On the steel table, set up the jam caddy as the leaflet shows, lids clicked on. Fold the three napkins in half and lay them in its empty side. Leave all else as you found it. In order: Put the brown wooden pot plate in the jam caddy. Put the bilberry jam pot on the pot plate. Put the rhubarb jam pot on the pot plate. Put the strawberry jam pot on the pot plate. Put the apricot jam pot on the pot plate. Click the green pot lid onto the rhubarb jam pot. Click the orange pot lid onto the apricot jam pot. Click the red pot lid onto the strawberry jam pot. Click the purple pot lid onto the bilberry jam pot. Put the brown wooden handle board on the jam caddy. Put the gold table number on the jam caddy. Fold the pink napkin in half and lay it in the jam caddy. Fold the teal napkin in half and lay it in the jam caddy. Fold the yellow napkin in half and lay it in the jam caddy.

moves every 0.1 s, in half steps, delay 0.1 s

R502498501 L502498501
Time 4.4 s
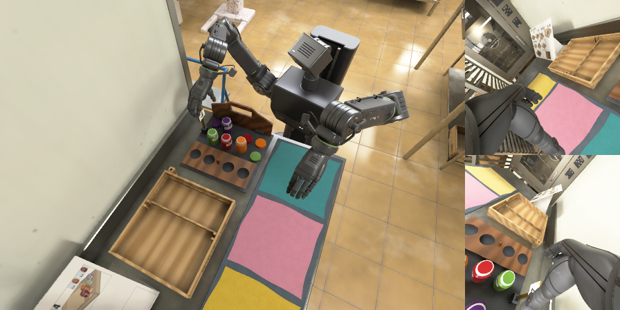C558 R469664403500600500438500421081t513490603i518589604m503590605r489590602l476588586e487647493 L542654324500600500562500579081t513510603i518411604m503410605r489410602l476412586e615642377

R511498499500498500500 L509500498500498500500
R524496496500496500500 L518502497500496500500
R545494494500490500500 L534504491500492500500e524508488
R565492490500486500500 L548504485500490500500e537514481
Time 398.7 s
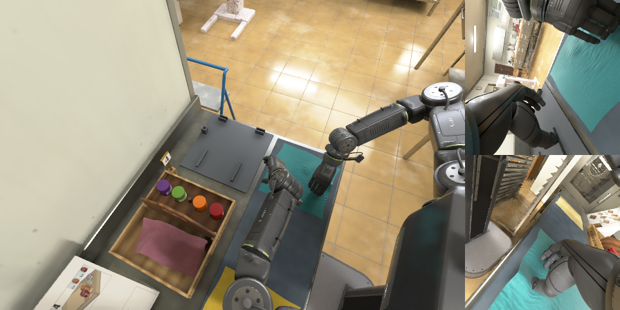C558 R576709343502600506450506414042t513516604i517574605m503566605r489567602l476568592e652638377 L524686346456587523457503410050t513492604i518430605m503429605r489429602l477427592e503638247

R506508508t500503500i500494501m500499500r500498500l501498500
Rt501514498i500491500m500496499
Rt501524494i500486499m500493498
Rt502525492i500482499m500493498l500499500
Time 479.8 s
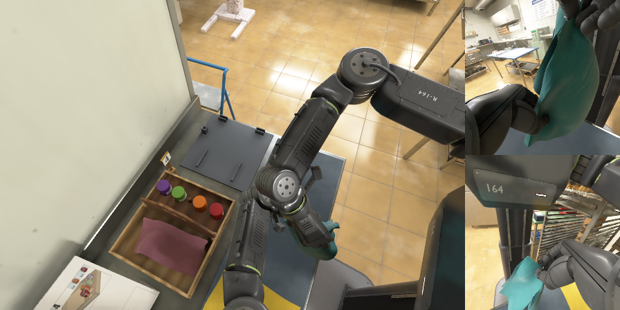C558 R549648287547587517534500406000t514540601i517550605m503546604r489543602l477545592e566590353 L543683298525588458414500449000t514462601i517451605m504451604r490454602l477452592e503622237

hold
hold
hold
hold
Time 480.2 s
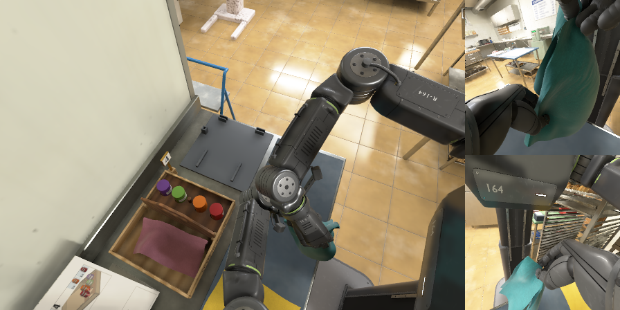C558 R549648287547587517534500406000t514540601i517550605m503546604r489543602l477545592e566590353 L543683298525588458414500449000t514462601i518451605m504451604r490454602l477452592e503622237

hold
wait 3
R502498501499502502500 L498494501503498503500
R502498501500506506500 L493492504507494506500
R499498502499510512500 L485488508512492510500
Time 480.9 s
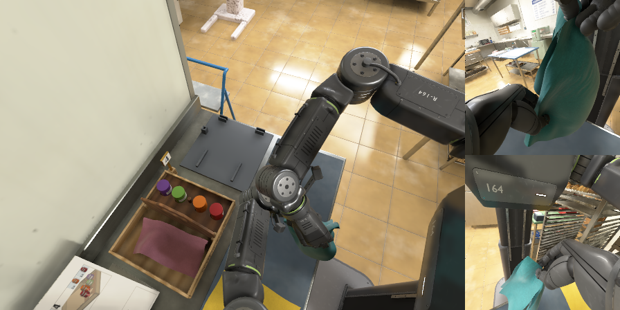C558 R549648287546587516533500405000t514540601i517550605m503546604r489543602l477545592e566590354 L542683299524588460415500448000t514462601i518451605m504451604r490454602l477452592e503621237

R499498502497514516500 L481484509516490511500
R499496502495516517500 L476482512519488514500
R499496504494516519500e527486529 L473480513521486514500e485476473
R501498502494518521500 L473480513522486517500
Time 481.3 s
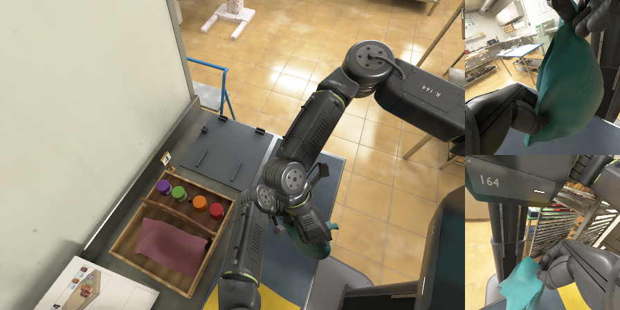C558 R549648287540591511526501403000t514540601i517550605m503546604r489543602l477545592e569589357 L539681301520593469418499443000t514462601i518451605m504451604r490454602l477453592e501620234

R501498504496518522500 L471478513522486517500
R499498504496518522500 L471480513522486517500
R499498502496518522500 L471478513522486517500
R499498502496518522500 L472478511522486517500
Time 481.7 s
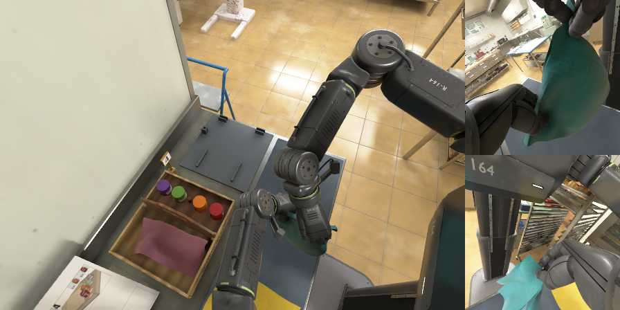C558 R548648288527596505514501401000t514540601i517550605m503546604r489543602l477545592e576586363 L533677304512598485424499435000t514462601i518451605m504451604r490454602l477453592e499615227

R497496503498518522500 L472476511522486519500
R494496505498518522500 L470474510521486521500
R494496505500520523500 L469472508519486520500
R494496505502520523500 L469470506519486520500
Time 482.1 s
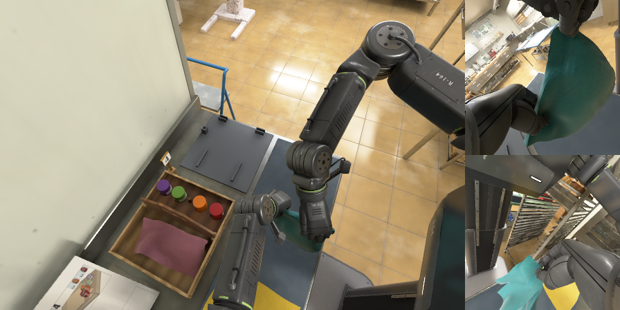C558 R546648288515599501503501400000t514540601i517550605m503546604r489543602l477545592e581584367 L527673306501600498430499429000t514462601i518451605m504451604r490454602l477453592e497611222

R493494504502520523500e526470512 L467470505519484520500e493468475
R493496504502520523500 L467470505519484522500
R493496504502520523500 L467470505517486521500
R493496504502520523500 L468468503517486521500
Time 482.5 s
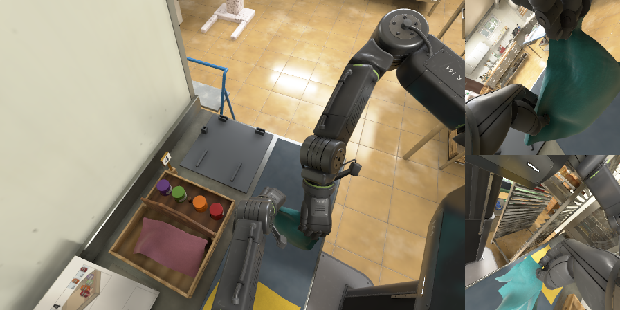C558 R544648290501600501490501401000t514540601i517550605m503546604r489543602l477545592e585579368 L521668308489599508436499423000t514462601i518451605m504451604r490454602l477453592e496605217

R493496504502520523500 L468468503517486521500
R491494504502520523500 L468468501519486522500
R491494504504520524500 L468466501519486522500
R489492501506518523500 L469462499516486523500
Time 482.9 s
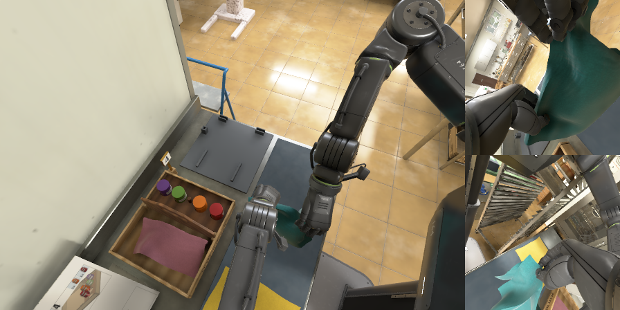C558 R542647290489599503479501402000t514540601i517550605m503546604r489543602l477545592e587574368 L515664309477596515442499418000t514462601i518451605m504451604r490454602l477453592e496603214

R489492501506516523500e501458482 L468460497516488523500
R488490499508516523500e501488496 L468458495514488525500
R485490500508516523500 L468458495516488525500
R484490499508516523500 L468456495515488527500
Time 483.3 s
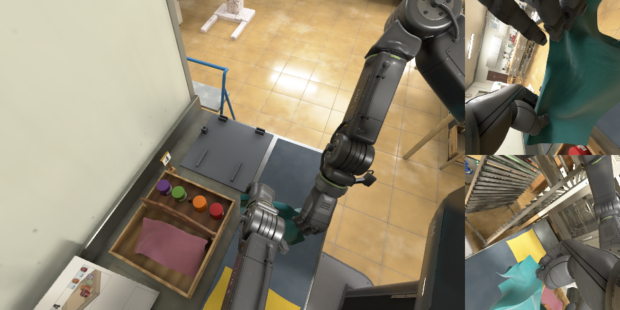C558 R539646291475596509469501405000t514540601i517550605m503546604r489543602l477545592e588568366 L508656308461589523449500414000t514462601i518451605m504451604r490454602l477453592e496600209

R483490501507516525500 L468458495514488525500
R485490500508514523500 L473462494512488522500
R486492498507512519500 L478466496511490520500t500491497
R490492499504510514500 L483474495508492515500
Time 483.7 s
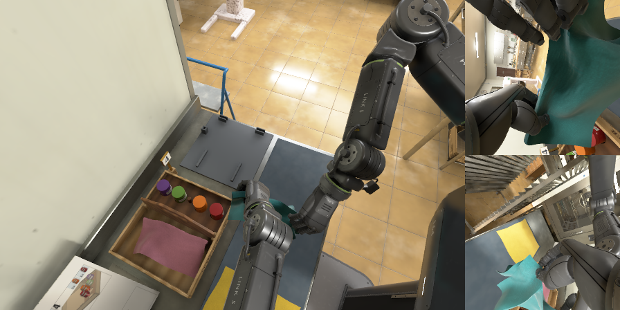C558 R536644291465592515461501408000t514540601i517550605m503546604r489543602l477545592e588572368 L503650308449582526455500411000t514461601i518451605m504451604r490454602l477453592e496600206

R492494498503508511500 L488482497505494510500
L494490498504498507500m500503499r500501500l500501500
Li499510497
hold
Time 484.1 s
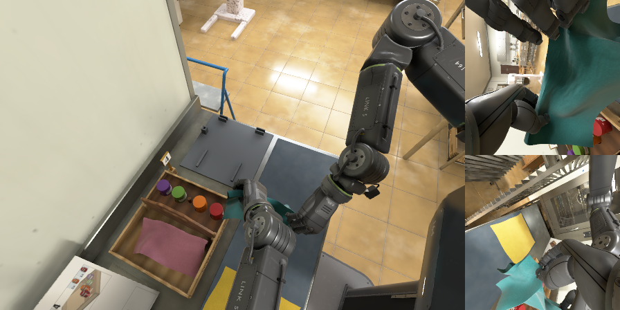C558 R534643291460590519457500410000t514540601i517550605m503546604r489543602l477545592e587575369 L500647308443578527457500410000t514461602i518450605m503451604r490455602l477453592e496601204

Lt500491496
Lm500503499l500501500
Li500510496
hold
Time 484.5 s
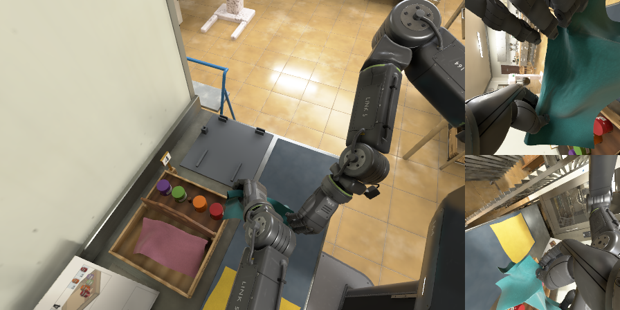C558 R534643291460590519457500410000t514540601i517550605m503546604r489543602l477545592e587576369 L500647308443578527457500410000t514461602i518450605m503451604r490455602l477454592e496601204

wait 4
R498496499 L496496499
R492492498499500498500 L488492499
R482486497497500495500 L480488498
R474480495497500495500 L472484496
R471478494497500495500 L466482496
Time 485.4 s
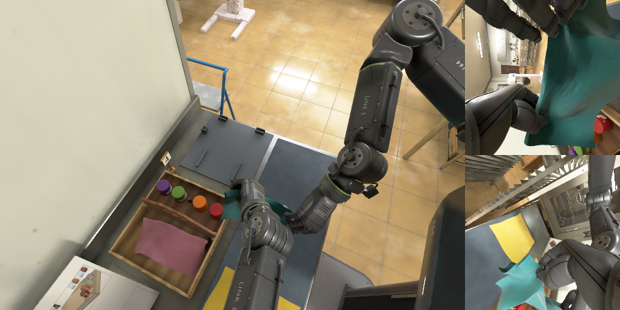C558 R532642291462591518457500410000t514540601i517550605m503546604r489543602l477545592e586573367 L498645307443578527457500410000t514461602i518450605m503451604r490455602l477454592e496599203

R469476493497500495500 L462480495
R466474494496500493500 L462480495501500502500
R466474494496500493500 L462480495
R470478496 L466480496
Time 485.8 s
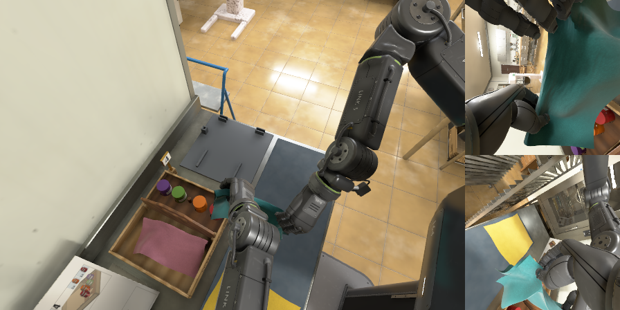C558 R526638290466593516457500410000t514540601i517550605m503546605r489543602l477545592e584567363 L491642307443577527457500410000t514461602i518450605m503451604r490455602l477454592e497597201

R474480495497500495500e490472478 L470482497e501480498
R482484497 L478486498
R488488497499500498500 L485492500
R494494498 L494496500499498502500
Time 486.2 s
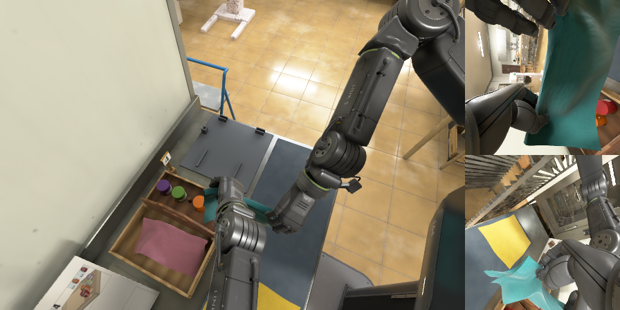C558 R522635290469594515457500410000t514540601i517550605m503546605r489543602l477545592e583563360 L486640306442577528457500410000t514461602i518450605m503451604r490455602l477454592e497594200

hold
R502498499
R504498499
L502498499
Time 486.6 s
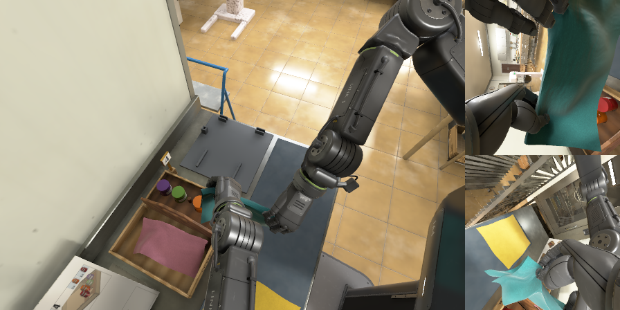C558 R521635289469594515457500410000t514540601i517550605m503546605r489543602l477545592e583563360 L485640306442577527458500409000t514461602i518451605m503451604r490455602l477454592e497594201

hold
hold
hold
hold
R492496498498500499500 L492496500
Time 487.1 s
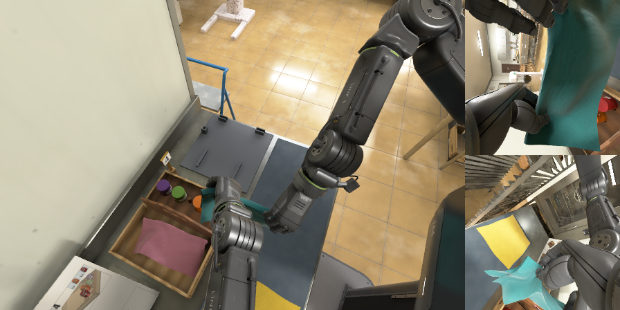C558 R521635289469594515457500410000t514540601i517550605m503546605r489543602l477545592e583563360 L485639306442577527458500409000t514461602i518451605m503451604r490455602l477454592e497594201

R480490498496502501500 L477492500499500502500
R463486498493502502500 L461486497
R449482496491502502500 L447482497497500503500
R439478495489502503500 L437478496496498505500
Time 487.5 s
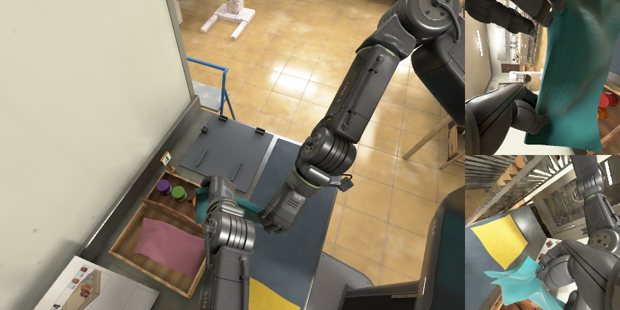C558 R515633289469594512457497410000t514540601i517550605m503546605r489543602l477545592e581564359 L479638306441576526458499409000t514461602i518451605m503451604r490455602l477454592e497592201

R433476495489502503500 L428474496496498505500
R428474496488502505500 L426474495496498505500
R428474496488502505500 L424472495496498505500
R429472494486502504500 L425472493496498507500
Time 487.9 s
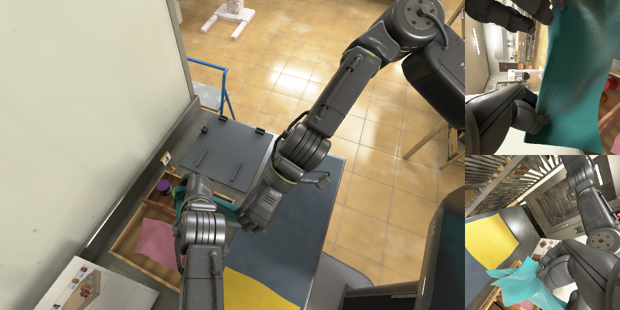C558 R503629288467594506456490411000t514539601i517550605m503546605r489543602l477545592e576568358 L466634305439575524459496409000t514461602i518451605m503452604r490455602l477454592e497590202

R429472492486502504500 L426474491496498507500
R431472488486502504500 L428474490494498505500
R431472486488502505500e462534472 L429472486494498505500
R430472482488502505500e461532468 L430470484494498505500e498494522
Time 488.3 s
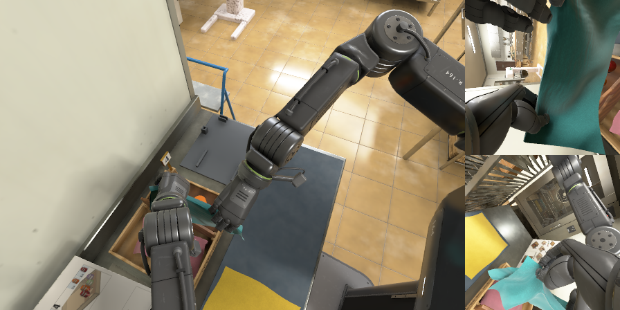C558 R490624286466594499455483412000t514539601i517550605m503546605r489543602l477545592e571575355 L453629303437574521460492409000t514461602i518451605m503452604r490455602l477454592e496589204

R431472478486502504500 L431470480494498505500e497494524
R432470476486502506500 L431470478494498505500e497496526
R434470475486502506500r500499500 L430470476494498505500e499496525
R434470475486502506500 L432470474494498505500e498496529
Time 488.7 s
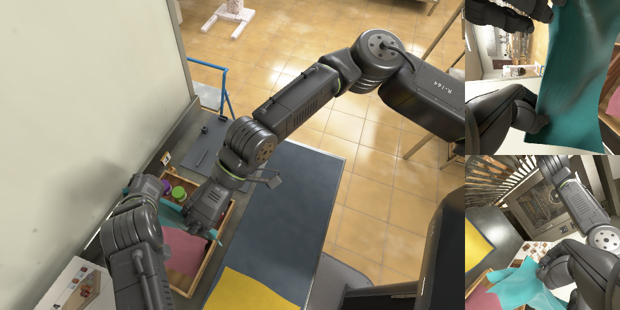C558 R477620282463593492455475414000t514539601i517550605m503546605r489543602l477545592e564580348 L440625299435574518461488409000t514461602i518451605m503452604r490455602l477454592e496588207

R434470475486502506500 L432468474494498505500e499496533
R434470475486502506500 L432468474493498504500e498498543
R437470473486502506500 L434470475493498504500
R443472475488502505500 L442474477494498505500
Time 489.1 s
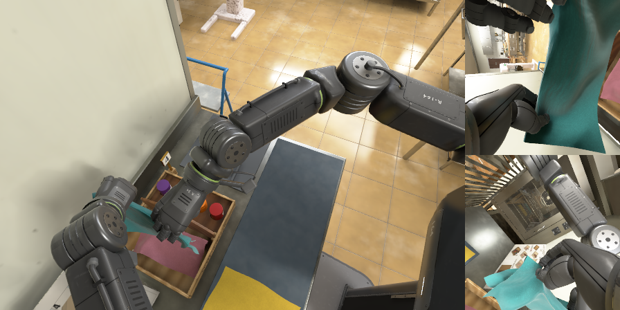C558 R467615278461591486455468417000t514539601i517550605m503546605r489543602l477545592e559584342 L430620295434573515462484409000t514461602i518451605m503452604r490455602l477454592e496587211

R452476480490502505500m501497498 L451478482494498505500
R465482484493502504500 L462482487
R478488490493502504500 L474486490
R491492495
